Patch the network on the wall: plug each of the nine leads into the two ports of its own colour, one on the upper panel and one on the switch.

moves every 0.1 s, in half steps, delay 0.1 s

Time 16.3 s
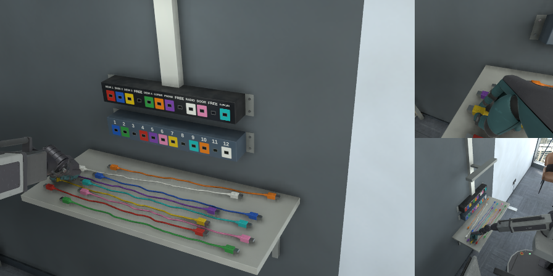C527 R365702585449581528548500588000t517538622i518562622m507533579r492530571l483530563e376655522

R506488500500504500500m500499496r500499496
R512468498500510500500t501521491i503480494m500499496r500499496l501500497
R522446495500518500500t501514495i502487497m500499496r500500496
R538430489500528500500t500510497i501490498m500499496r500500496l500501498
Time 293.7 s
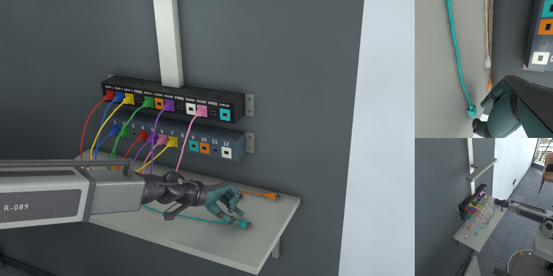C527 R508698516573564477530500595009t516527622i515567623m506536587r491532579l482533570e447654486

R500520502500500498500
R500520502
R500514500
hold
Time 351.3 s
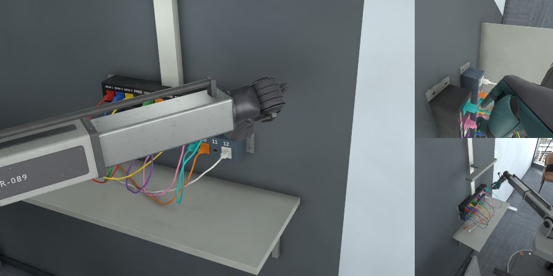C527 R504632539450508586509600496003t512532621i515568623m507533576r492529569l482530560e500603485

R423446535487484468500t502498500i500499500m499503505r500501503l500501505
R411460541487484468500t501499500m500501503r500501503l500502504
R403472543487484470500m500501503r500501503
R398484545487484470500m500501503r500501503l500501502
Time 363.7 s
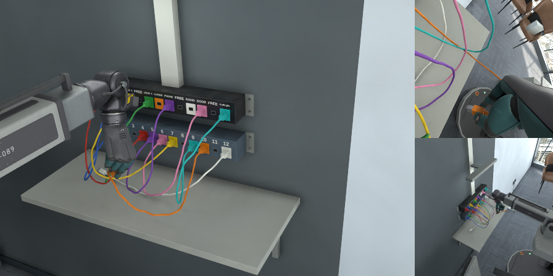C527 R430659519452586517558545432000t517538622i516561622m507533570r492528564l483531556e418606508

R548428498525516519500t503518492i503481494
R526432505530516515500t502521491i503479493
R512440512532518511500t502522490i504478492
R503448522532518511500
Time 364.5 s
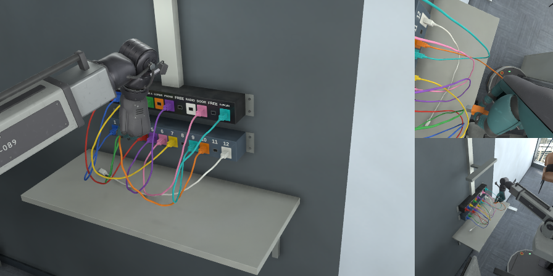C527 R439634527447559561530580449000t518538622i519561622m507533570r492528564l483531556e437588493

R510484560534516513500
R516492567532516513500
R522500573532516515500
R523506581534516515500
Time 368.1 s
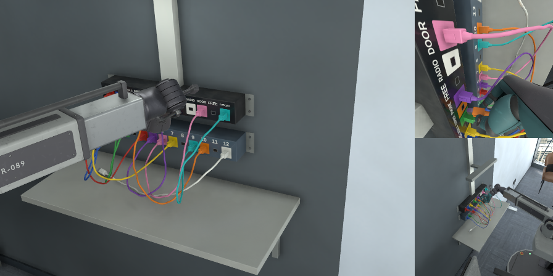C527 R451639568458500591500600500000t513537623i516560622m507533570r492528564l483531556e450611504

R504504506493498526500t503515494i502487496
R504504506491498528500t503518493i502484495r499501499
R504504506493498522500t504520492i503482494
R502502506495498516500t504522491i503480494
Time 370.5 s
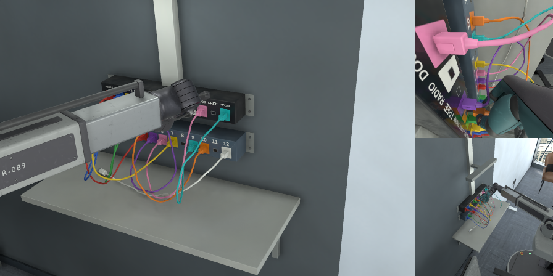C527 R452640570457497590478597493000t512538622i516561622m507533570r492529564l483531556e458614509

R498500494t504518492i503482494
Rt504512496i502487497
hold
hold
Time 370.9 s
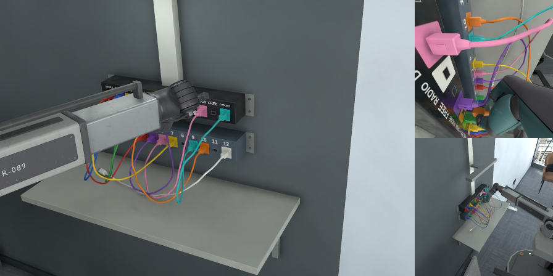C527 R452639569457497590478597493000t513538623i516561622m507533570r492529564l483531556e458614508

Rt503514495
R500500502
R498500502
hold
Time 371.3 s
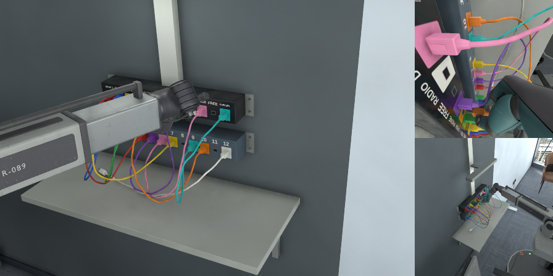C527 R452640569457497590478597493000t514537623i516560622m507533570r492529564l483531556e458614508

hold
hold
R500500502500506496500t503516494i502486496
R498500504500512490500t503520491i503482494
R498500504503516484500t503521491
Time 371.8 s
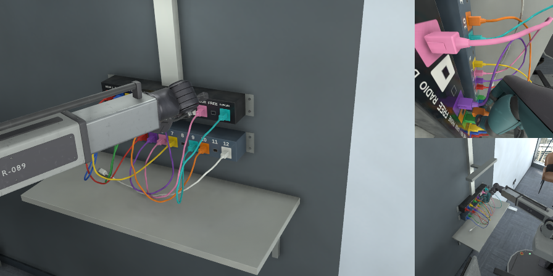C527 R452640569458497591479597493000t514537623i516560622m507533570r492529564l483531556e457613508

R500498502505518482500t504521491i503481494
R500498502502514486500
R500498502500510490500
R500500502500506496500
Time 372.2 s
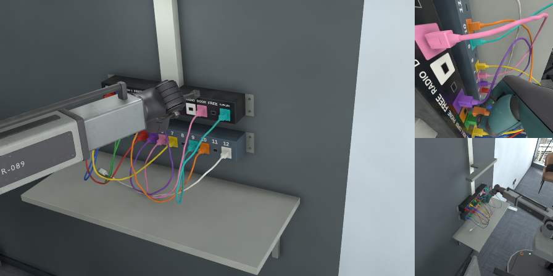C527 R451639570468499595489599497000t513538623i516561622m507533570r492529564l483531556e449612505

hold
hold
hold
R500500502
R500498504
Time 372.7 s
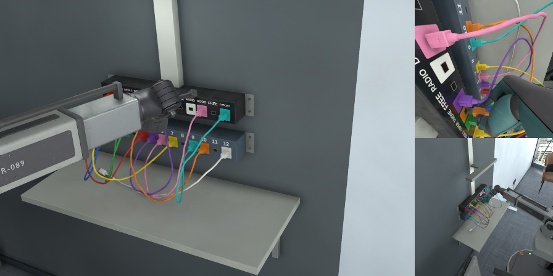C527 R451639570471500596490600497000t513538623i516561622m507533570r492529564l483531556e447612505

R502498506
R504500506
R506500508
R506500510
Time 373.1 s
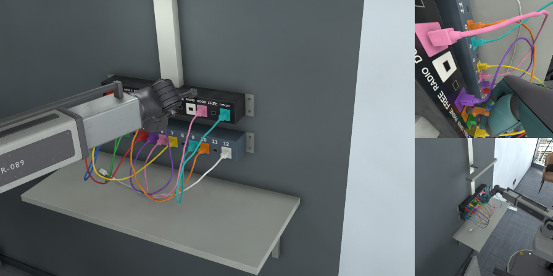C527 R451639571471500596490600497000t513538623i516561622m507533570r492529564l483531556e447612506

hold
Rt505524489i504477492
Rt506527487i505474490
Rt506530485i505470488
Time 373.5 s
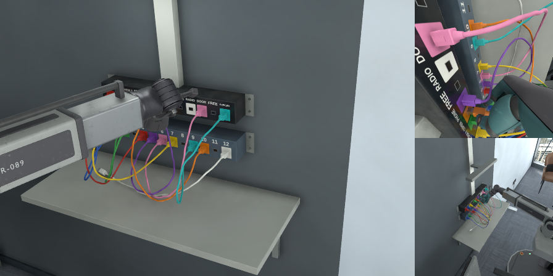C527 R452639572471500596490599497000t513538622i516561622m507533570r492529564l483531556e448612506

Rt507533482i506467485
R504500506506496500500t508537478i508462481
R508500506514488502500
R512500508516486505500
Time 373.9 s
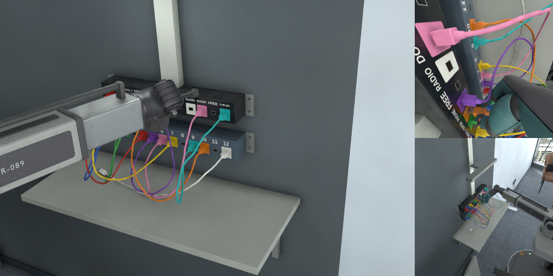C527 R452639572469497595490600500000t512539622i516560622m507533570r492529564l483531556e448612506

R510500510
R506500510
hold
hold
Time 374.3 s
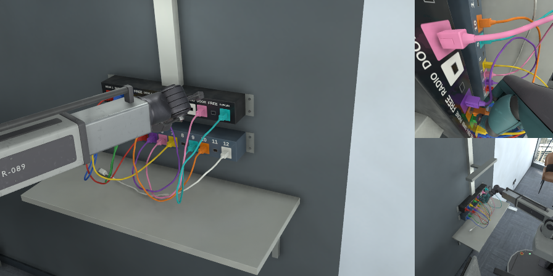C527 R453639573464492593488599504000t513539622i516560622m507533570r492529564l483531556e453615507

R506496510496498508500
R508494514492498514500
R509494518490498514500
R509494520492498510500
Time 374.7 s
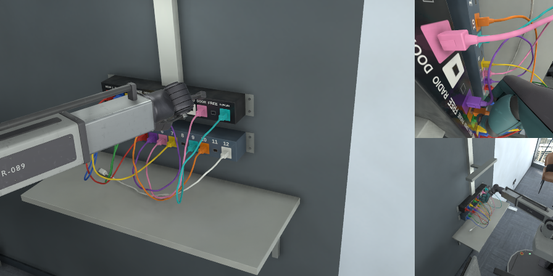C527 R453639573464494593482598500000t512539622i516561622m507533570r492529564l483531556e454615508

R509496524494498508500
R511496526496498506500
R507496524498498504500
hold
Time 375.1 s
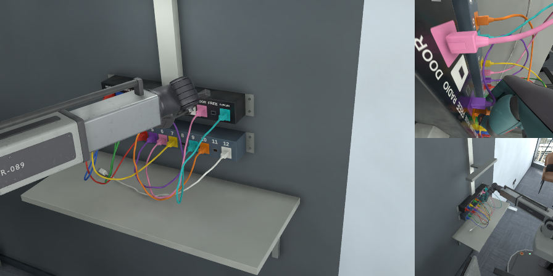C527 R455638575463496593477597494000t510540621i516562622m507533570r492529564l483531556e458613512

hold
hold
hold
R500500508508502490500
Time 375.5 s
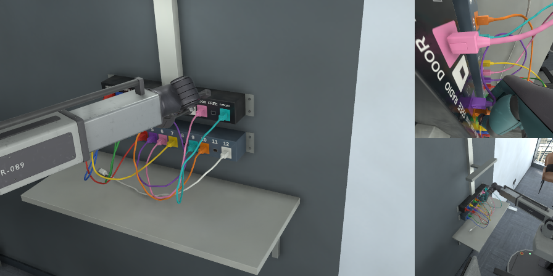C527 R455638575463497593476597494000t509541621i516562622m507533570r492529564l483531556e459613512

R496502500515504482500t511534480i508462481
R496504500517504483500t508525487i505470488m500500503r500500503l501499504
R498504500515502484500t505506496i502489497m500501510r500499506l500500509
R498502500510500490500t502493500i499503501m500501513r499501509l500501509
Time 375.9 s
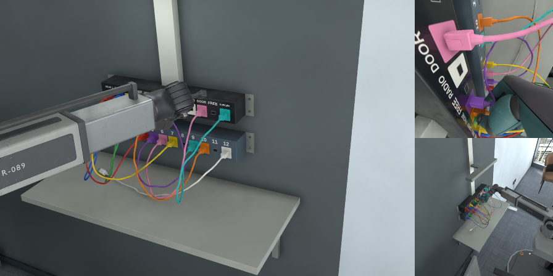C527 R454639574464492593485599503000t513538622i517561622m507533571r492529566l483531558e455614509

R500502498t502491500i498505501m499503512r499501507l499502511
R507502482502500498500t501491500i498506501m499503509r499501505
R509500462500500498500t501495500r500501503l500500504
R496482444492498498500t500499500i499503500r500501502l500501502
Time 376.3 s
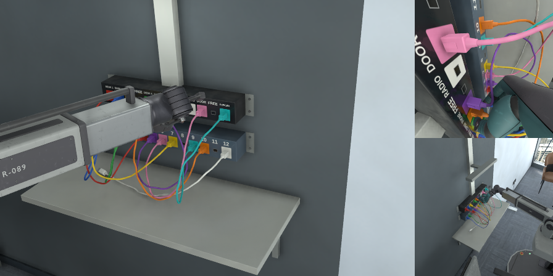C527 R454639571464490593489599506006t515529622i515566623m506535586r491530576l482532569e453616506

R476458437486494496500t500499500i499503500r500501502
R457432455482490489500i500501500l501501502
R447412478481488483500l501500501
R440404500479484477500i500499500
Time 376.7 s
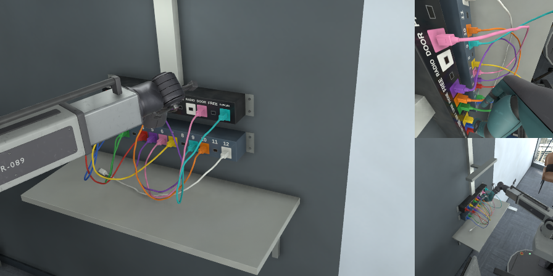C527 R448629561460502592495600496009t515528622i515568623m506536587r491531578l482533570e449606498

R436410510481482475500
R435424518483480473500
R435442522487478472500
R435464528489478470500
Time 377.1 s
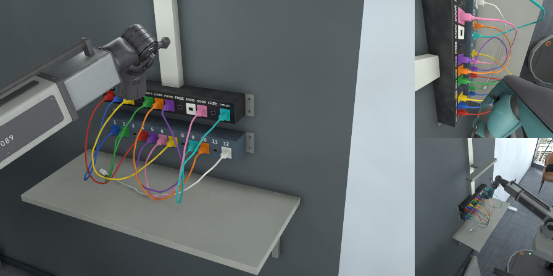C527 R434613562451522584515597483009t515528622i515568623m506536587r491531578l482532570e437584504

R435486528491478472500
R435502530493476470500
R437516530493476472500
R435528530495476470500
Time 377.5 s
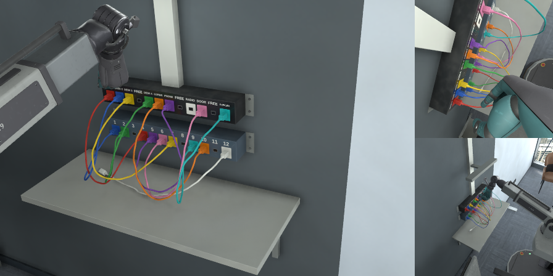C527 R420611568445539574539590481009t515528622i515568623m506536587r491531578l482532570e423575513

R435534530497476470500
R437538530497476470500
R437540530495478472500
R435542532495476472500
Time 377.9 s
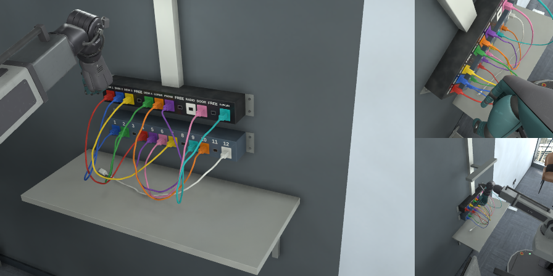C527 R407619574443554562560579487009t515528622i515568623m506536587r491531578l482532570e408578521

R437540532497476472500
R437536530497476470500
R437532530495478470500
R439530528495478470500
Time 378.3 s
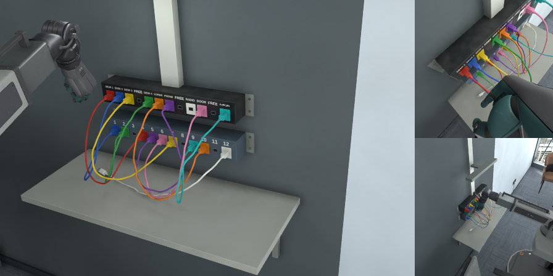C527 R393628580447567551577564496009t515528622i515568623m506536587r491531578l482532570e392583528

R441532528495478470500
R447534526495478470500
R453538524497478470500
R459544523497476470500
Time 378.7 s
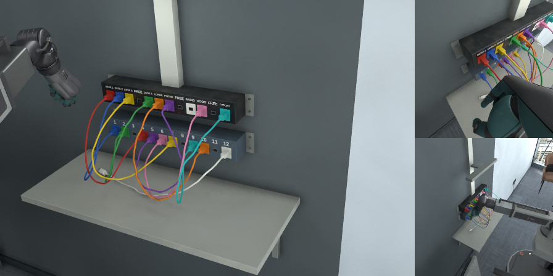C527 R381635585456580540589545507009t515528622i515568623m506536587r491531578l482532570e376588535

R467552519497478470500
R475560517499478470500
R481564515499478470500
R487568518497478468500
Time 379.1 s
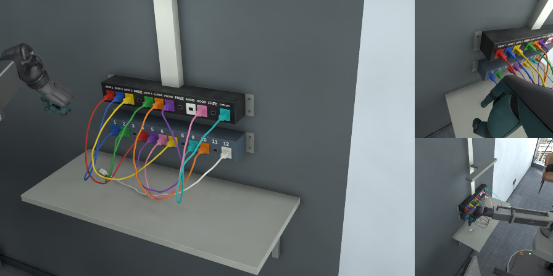C527 R374647589469589532594525522009t515528622i515568623m506536587r491531578l482532570e364598538

R489570518497480468500
R493572518497480468500
R495572518497482468500
R499572518497482468500
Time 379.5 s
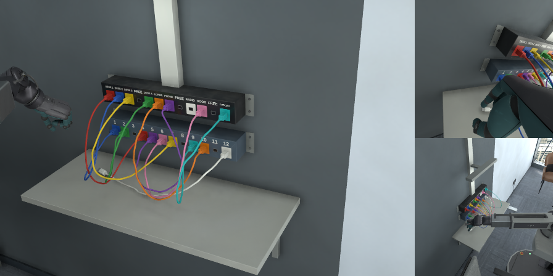C527 R373662593487595527593503536009t515528622i515568623m506536587r491531578l482532570e356612541

R501572516499482468500
R512576508501482466500
R524576501503480468500
R543576483505478472500
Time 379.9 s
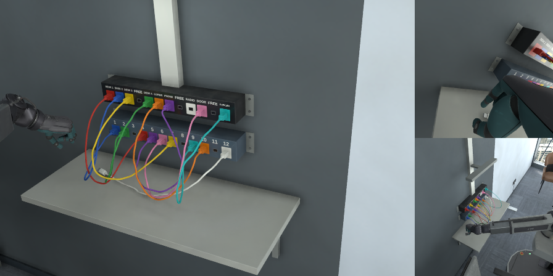C527 R375678595507597525586482548009t515528622i515568623m506536587r491531578l482532570e351629542

R561572468509478476500
R571556456513482484500
R570540454512484492500
R555524462510490496500
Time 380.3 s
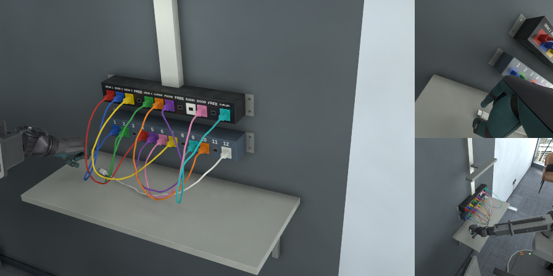C527 R387691589517593533574466558009t515528622i515568623m506536587r491531578l482532570e358646531

R537512475508494498500
R518506489504498500500
hold
hold
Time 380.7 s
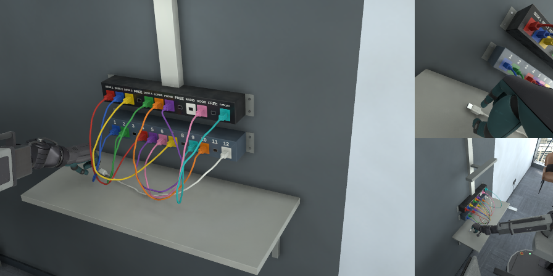C527 R393694584516591538571463559009t515528622i515568623m506536587r491531578l482532570e366651523

hold
hold
hold
R504498500
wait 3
